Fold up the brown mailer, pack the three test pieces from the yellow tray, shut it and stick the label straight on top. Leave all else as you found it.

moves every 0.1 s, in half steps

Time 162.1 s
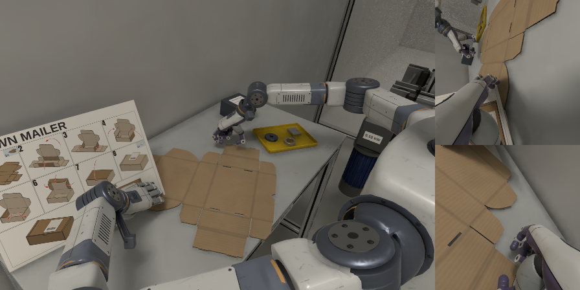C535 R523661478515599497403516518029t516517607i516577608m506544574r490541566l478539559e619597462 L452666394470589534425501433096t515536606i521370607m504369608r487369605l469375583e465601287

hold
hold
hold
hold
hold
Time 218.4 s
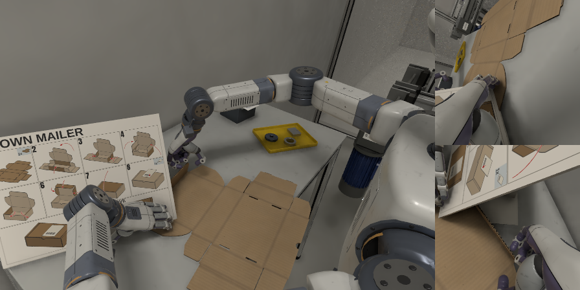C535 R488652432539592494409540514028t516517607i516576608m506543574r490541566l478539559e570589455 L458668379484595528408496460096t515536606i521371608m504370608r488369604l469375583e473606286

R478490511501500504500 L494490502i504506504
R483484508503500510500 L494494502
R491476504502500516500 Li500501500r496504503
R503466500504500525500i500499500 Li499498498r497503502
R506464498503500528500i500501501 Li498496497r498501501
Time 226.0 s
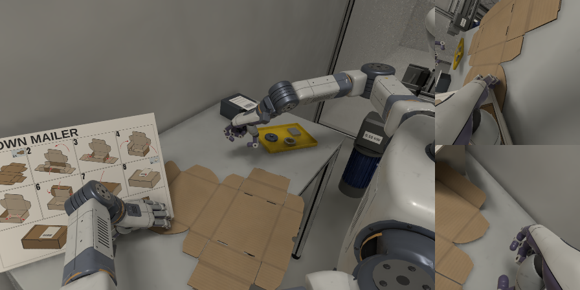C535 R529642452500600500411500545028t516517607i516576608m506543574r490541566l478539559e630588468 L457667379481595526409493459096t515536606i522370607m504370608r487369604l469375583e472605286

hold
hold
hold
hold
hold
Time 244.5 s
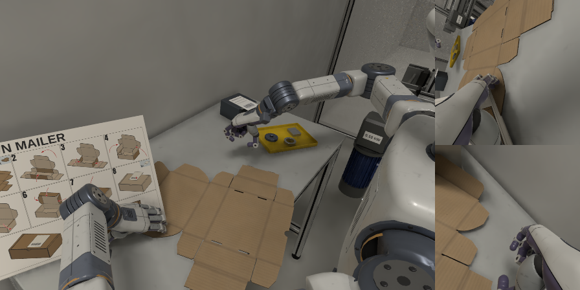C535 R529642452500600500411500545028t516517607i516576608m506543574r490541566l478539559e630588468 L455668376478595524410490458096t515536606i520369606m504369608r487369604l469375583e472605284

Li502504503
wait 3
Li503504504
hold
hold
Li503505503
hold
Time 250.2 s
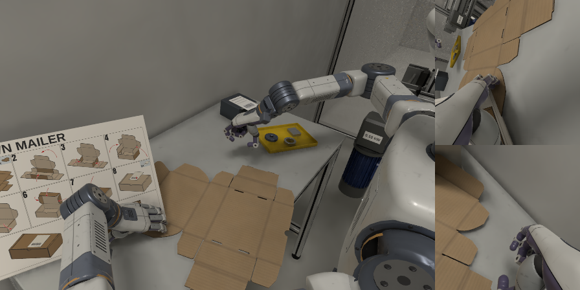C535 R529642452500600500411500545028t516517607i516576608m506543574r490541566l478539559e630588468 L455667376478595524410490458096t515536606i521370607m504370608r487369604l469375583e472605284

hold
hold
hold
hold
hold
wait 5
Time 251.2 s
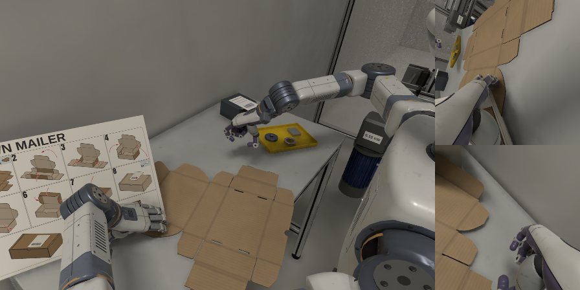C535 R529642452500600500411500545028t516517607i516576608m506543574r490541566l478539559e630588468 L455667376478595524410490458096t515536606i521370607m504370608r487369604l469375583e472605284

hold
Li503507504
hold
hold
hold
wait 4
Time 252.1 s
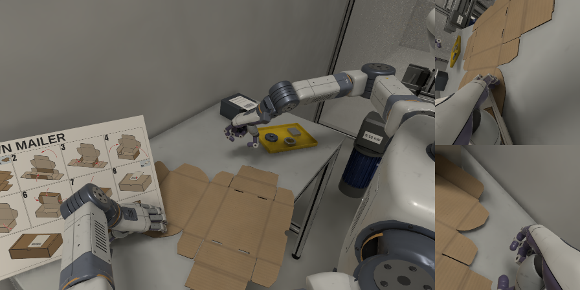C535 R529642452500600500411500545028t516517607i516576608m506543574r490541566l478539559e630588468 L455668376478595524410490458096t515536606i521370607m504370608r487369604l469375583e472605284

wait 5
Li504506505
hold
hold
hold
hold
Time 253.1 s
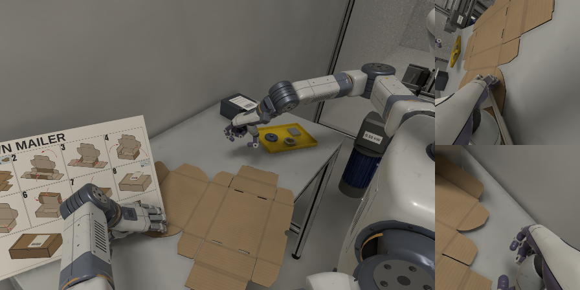C535 R529642452500600500411500545028t516517607i516576608m506543574r490541566l478539559e630588468 L455667376478595524410490458096t515536606i521370607m504370608r487369604l469375583e472605284

hold
hold
hold
Li503507504
hold
hold
hold
Li503506504
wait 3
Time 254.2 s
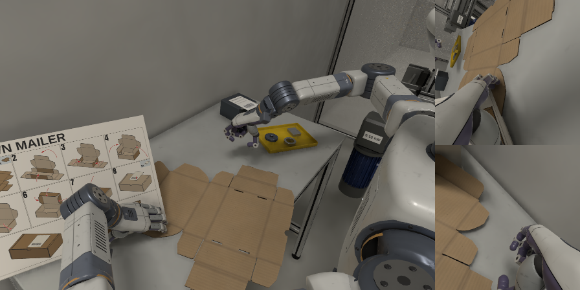C535 R529642452500600500411500545028t516517607i516576608m506543574r490541566l478539559e630588468 L455667376478595524410490458096t515536606i521370607m504370608r487369604l469375583e472605284

hold
hold
hold
hold
Li502506505
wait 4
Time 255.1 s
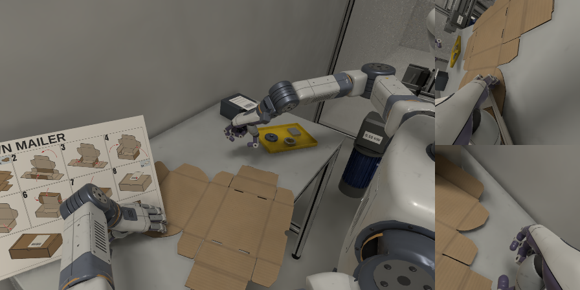C535 R529642452500600500411500545028t516517607i516576608m506543574r490541566l478539559e630588468 L455667376479595524410490458096t515536606i521370607m504370608r487369604l469375583e472605284

Li503507504
hold
hold
hold
hold
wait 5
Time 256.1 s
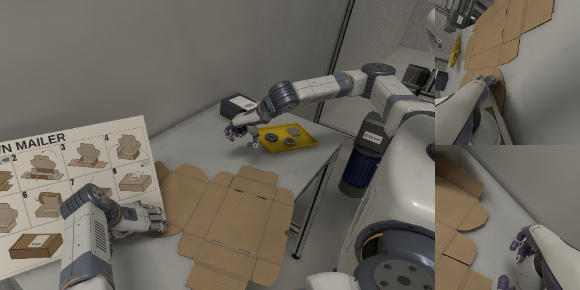C535 R529642452500600500411500545028t516517607i516576608m506543574r490541566l478539559e630588468 L455667376479595524410490458096t515536606i521370607m504370608r487369604l469375583e472605284

hold
hold
hold
hold
hold
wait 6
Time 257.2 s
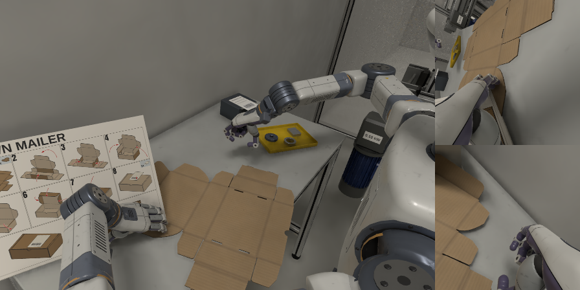C535 R529642452500600500411500545028t516517607i516576608m506543574r490541566l478539559e630588468 L455667376479595524410490458096t515536606i521370607m504370608r487369604l469375583e472605284

hold
hold
hold
Li503506504
hold
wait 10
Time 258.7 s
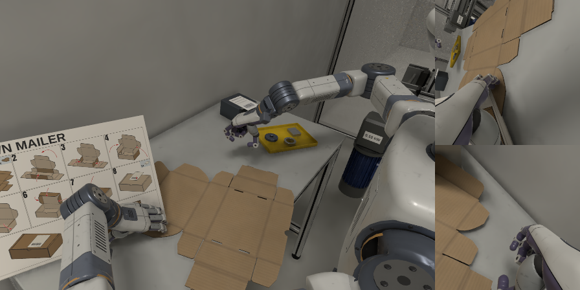C535 R529642452500600500411500545028t516517607i516576608m506543574r490541566l478539559e630588468 L455667376478595524410490458096t515536606i521370607m504370608r487369604l469375583e472605284

hold
hold
hold
hold
hold
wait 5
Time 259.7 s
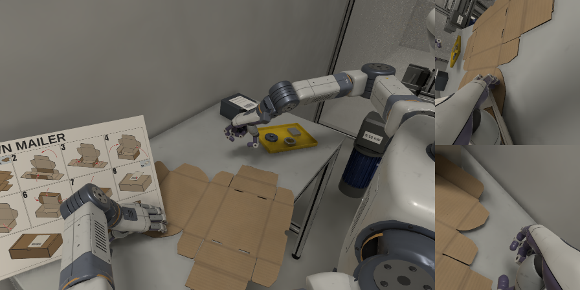C535 R529642452500600500411500545028t516517607i516576608m506543574r490541566l478539559e630588468 L455667376478595524410490458096t515536606i521370607m504370608r487369604l469375583e472605284

hold
hold
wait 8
Li502507505
hold
hold
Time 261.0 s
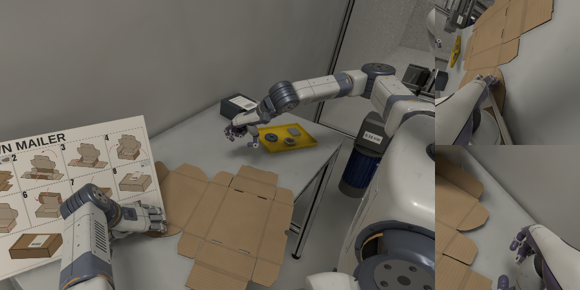C535 R529642452500600500411500545028t516517607i516576608m506543574r490541566l478539559e630588468 L455667376479595524410490458096t515536606i521370607m504370608r487369604l469375583e472605284

hold
hold
hold
hold
hold
Li503507504
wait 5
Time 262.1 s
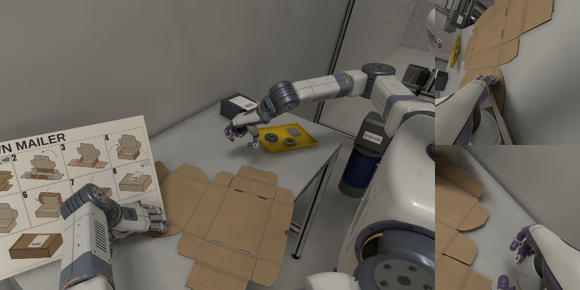C535 R529642452500600500411500545028t516517607i516576608m506543574r490541566l478539559e630588468 L455668376478595524410490458096t515536606i521370607m504370608r487369604l469375583e472605284

Li503507505
hold
hold
hold
hold
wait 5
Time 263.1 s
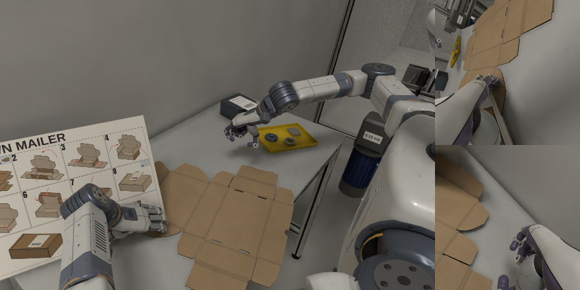C535 R529642452500600500411500545028t516517607i516576608m506543574r490541566l478539559e630588468 L455667376478595524410490458096t515536606i521370607m504370608r487369604l469375583e472605284

hold
hold
hold
hold
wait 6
Li503506505
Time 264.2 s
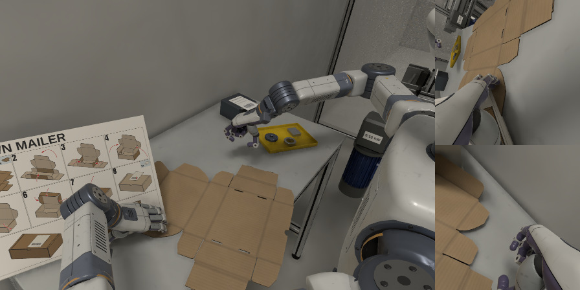C535 R529642452500600500411500545028t516517607i516576608m506543574r490541566l478539559e630588468 L455667376478595524410490458096t515536606i521370607m504370608r487369604l469375583e472605284

hold
hold
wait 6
Li502507504
hold
hold
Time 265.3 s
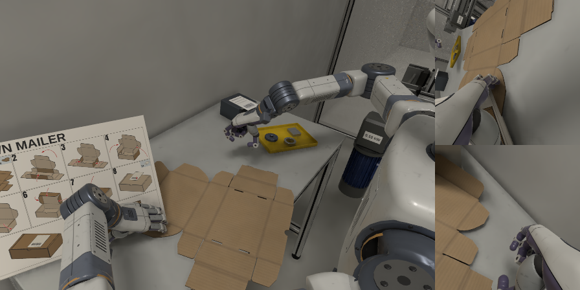C535 R529642452500600500411500545028t516517607i516576608m506543574r490541566l478539559e630588468 L455667376479595524410490458096t515536606i521370607m504370608r487369604l469375583e472605284

hold
hold
hold
hold
Li503507504
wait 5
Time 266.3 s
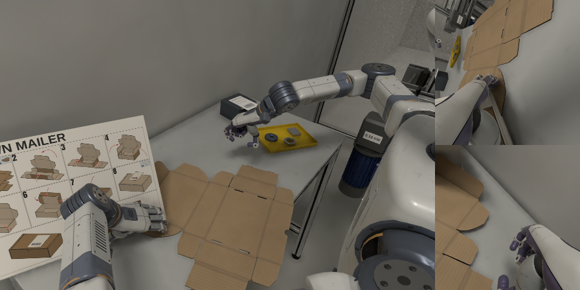C535 R529642452500600500411500545028t516517607i516576608m506543574r490541566l478539559e630588468 L455668376478595524410490458096t515536606i521370607m504370608r487369604l469375583e472605284

hold
hold
hold
hold
Li503506505
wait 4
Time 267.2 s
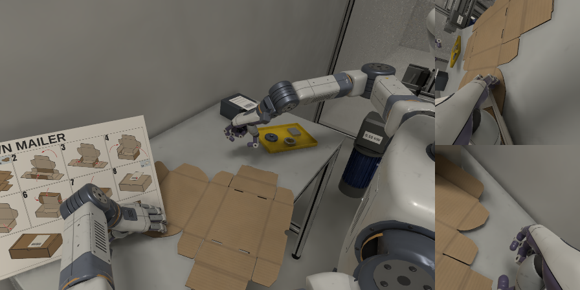C535 R529642452500600500411500545028t516517607i516576608m506543574r490541566l478539559e630588468 L455667376479595524410490458096t515536606i521370607m504370608r487369604l469375583e472605284

Li503507505
hold
hold
hold
hold
hold
Li503507504
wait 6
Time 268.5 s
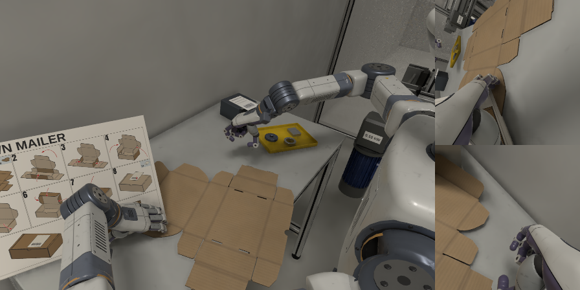C535 R529642452500600500411500545028t516517607i516576608m506543574r490541566l478539559e630588468 L455667376479595524410490458096t515536606i521370607m504370608r487369604l469375583e472605284

R512524479500488500500 L498512501496504505500
R523548458500474500500 L497514502496508505500
R532562446500466500500 L496514505498510504500
R533560447500466500500e524508495 L496516505496510505500
R532560446500466500500 L496518505496510505500
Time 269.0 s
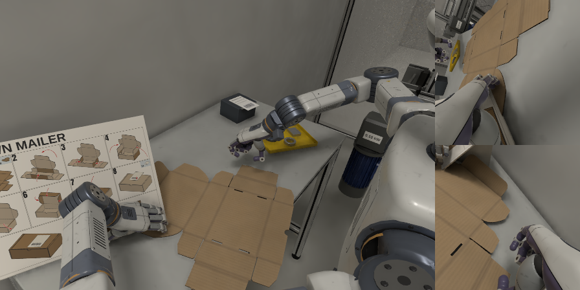C535 R535653442500600500403500526028t516517607i516576608m506543574r490541566l478539559e634590467 L455668377480595525408491463096t515536606i520370607m504370608r487369604l469375583e472605287

R530558447500466500500 L496518505498508507500
R528558451500468500500 L496520505498508507500
R526554458500472500500 L496520505496508508500
R515542474499482498500 L496522505496510508500
R506530491 L496524505496508508500
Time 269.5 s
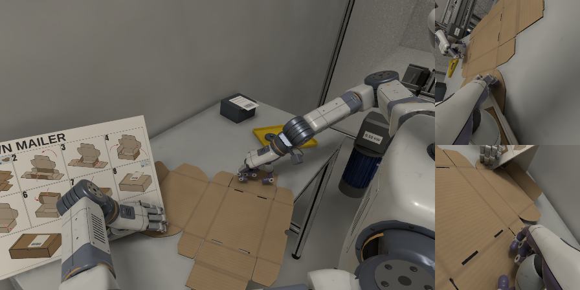C535 R542666431500600500400500502028t516517607i516576608m506543574r490541566l478539559e637593467 L454668378483595527405492469096t515536606i520370606m504370608r487369604l469375583e473606290

R498524501 L498522504496506508500i505507506
R497522502 L498522501
R498522501 Li506508506
R498524501
R500522500i499502502 Lt499500500
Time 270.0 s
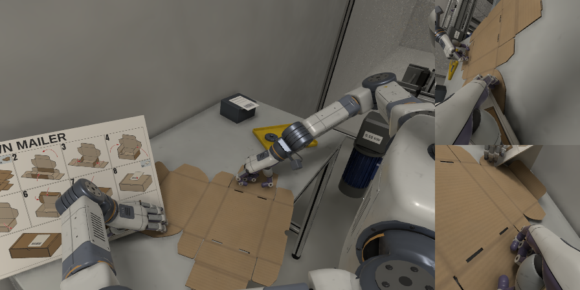C535 R541670431500600500400500501028t516517607i516575606m506543574r490541566l478539559e636595467 L454668379484595528405492471096t515536606i520370607m504370608r487369604l469375583e473606291

R500518500499500498500
Ri499502502 Li507508506
hold
Ri499503502 Li507509506
hold
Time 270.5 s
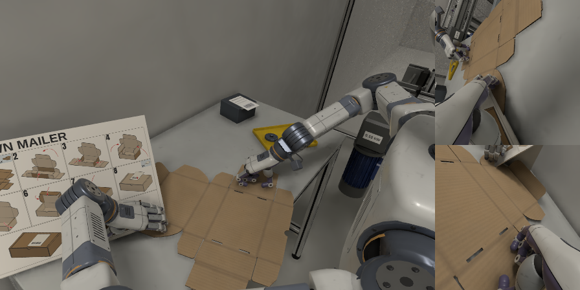C535 R542670431499600500400499501028t515517606i516576606m506543574r490541566l478539559e636595467 L454668379484595528405493471096t515537606i520370607m504370608r487369604l469375583e473606291

Ri499503503 Li508509506
Rt501499501 Lt500500501
hold
Ri499504503 Li508509506
R498516504
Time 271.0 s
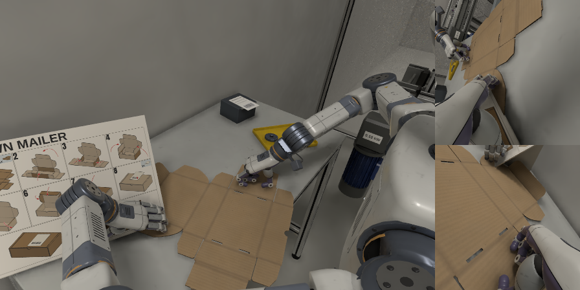C535 R542670431499600500400499501028t515517607i516576607m506543574r490541566l478539559e636595467 L454668379484595528405493471096t516537606i520370607m504370608r487369604l469375583e473606291

R496518505 Lt498499500i509509506
Rt502499500 Li509510506
R496516508
Ri499505502
R494516509499500498500
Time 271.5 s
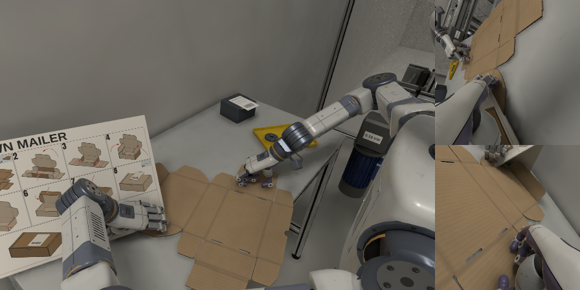C535 R541670431499600500400499501028t516517607i516576607m506543574r490541566l478539559e636595467 L454668379484595528405493471096t515536606i520370606m504370608r487369604l469375583e473606291

Li509510507
R494516509500500497500i499505502
R494518509
R493518510
R494516512500500500500t499500500i499505502 Li510510507
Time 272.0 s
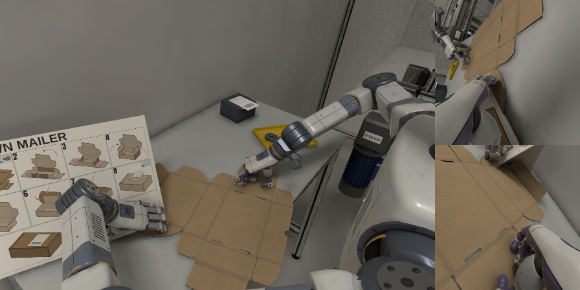C535 R541670432500600500400500500029t518516607i516577607m506543574r490541566l478539559e636595467 L454668379484595528405493471096t515536606i520370606m504370608r487369604l469375583e473606291

Lt499499501
R494518512t498500500
R496518511500498497500 Lt499500500i510511507
R494518512t497500500 Lt499500500
hold
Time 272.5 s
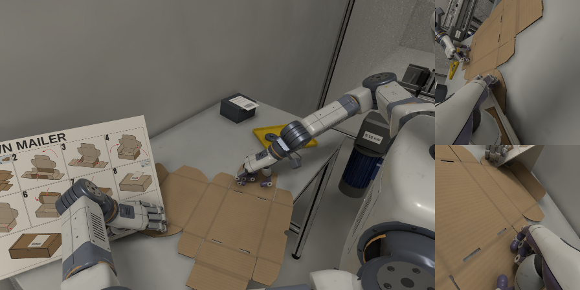C535 R541670432499600500400500498029t518516607i516578607m506543574r490541566l478539559e635595467 L454668379484595528405493470096t515536606i521370607m504370608r487369604l469375583e473606291

R494518512t497500500
Rt497500500
R494518512499500498500
R495518514i498504503
R495518514 Li509512507
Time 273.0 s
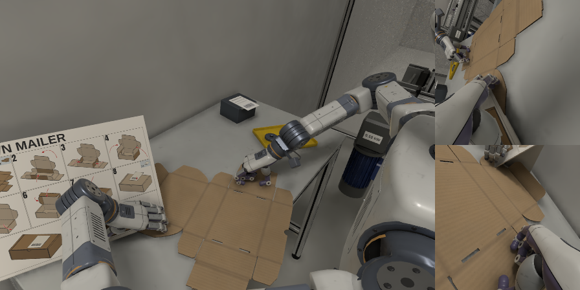C535 R540670433499600500400499498029t516517607i516577607m506543574r490541566l478539559e635595467 L454668379484595528405493470096t516536606i521370607m504370608r487369604l469375583e473606291

R495518514500500497500t498500500
Lt498500500
R497518512500500497500
R497518512t499500500 Lt497499500i509512508
R497516512500500497500
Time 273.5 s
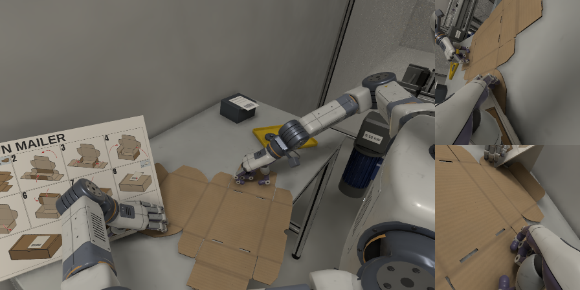C535 R539670434499600500400499497028t515517607i516577608m506543574r490541566l478539559e635595467 L455668379484595528405493470096t516537606i521370606m504370608r487369604l469375583e473606291

R495518514t500501500
R495518514500500497500 Lt497499501
hold
R497516512499500496500t500499500 Lt496500501
R497516512499500496500
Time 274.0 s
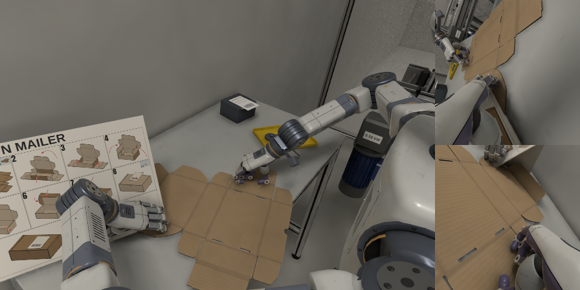C535 R539670434498600500400498496028t515518606i516577607m506543574r490541566l478539559e635594467 L455668379484595528405493470096t516536606i521370607m504370608r487369604l469375583e473606291

R497516512 Lt496499500
R497516512 Lt495499500i509513508
R495518514500500497500
Lt496499500
R497518512
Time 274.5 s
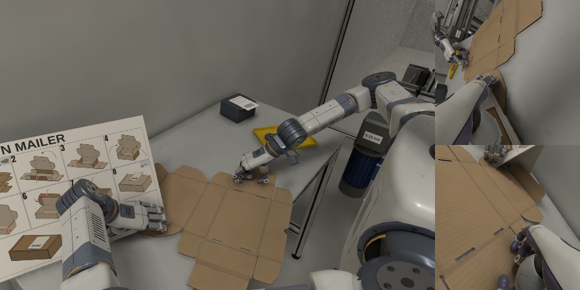C535 R538670435498600500400498495028t516517606i516577608m506543574r490541566l478539559e635594467 L455668379484595528405493470096t515536606i521370607m504370608r487369604l469375583e473606291

R497518512
R495518514499500496500
hold
R495518514 Li510514508
Ri499506502 Lt496499501
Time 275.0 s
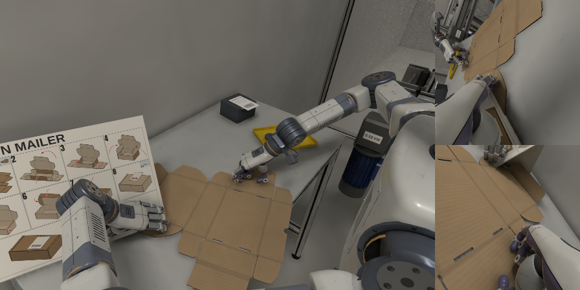C535 R538670436499600500400499494028t516517607i516576607m506543574r490541566l478539559e635594467 L455668379484595528405493470096t515536606i521370607m504370608r487369604l469375583e473606291

R497518512500500497500
R497518512 L496526501
R495518514
Rt499499501i498505503
R495518514499500496500
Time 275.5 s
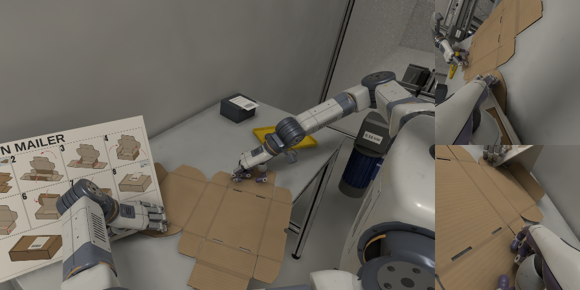C535 R537670437498600500400498494029t516517607i516577607m506543574r490541566l478539559e634594467 L455668379484595528405493470096t515536606i521370607m504370608r487369604l469375583e473606291

Ri498505503
R497518512500500497500
R497518512500500497500 Li509514508
hold
R496518511
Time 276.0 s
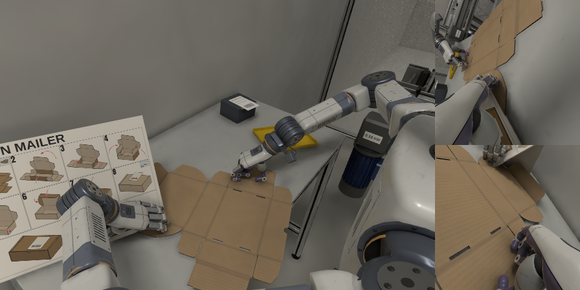C535 R537670437498600500400498492029t516517607i516577607m506543574r490541566l478539559e634594467 L455668379484595528405493470096t515536606i521370607m504370608r487369604l469375583e473606291

hold
R497518510t499500500
hold
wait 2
Li509513508
Ri498504503 L494524499e497492502
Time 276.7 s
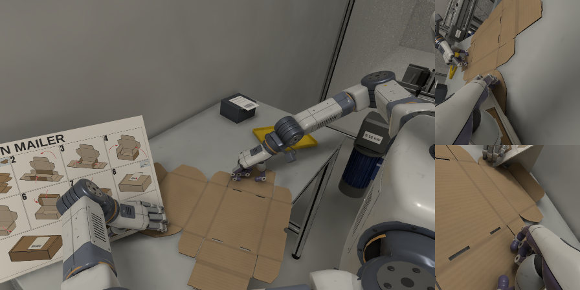C535 R537670438498600500400498492029t516517607i516577607m506543574r490541566l478539559e634594467 L455668379484595528405493470096t515536606i521370607m504370608r487369604l469375583e473606291

R501516504e493500500 L498514497
R504514502e496496501 L500502493
R506512498499504496500 L502492489
R506510495 L502484486t499499501i507511506
L507480480t503500500i505508504
